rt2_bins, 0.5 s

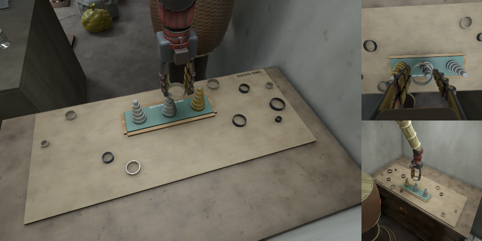R 514 225 174, 0 1 -100, 73 -68 0, 56. Camera 887 446 635, -50 -27 -83, -51 86 3

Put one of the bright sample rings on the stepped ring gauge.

0 128 110 74 128 128 128 163
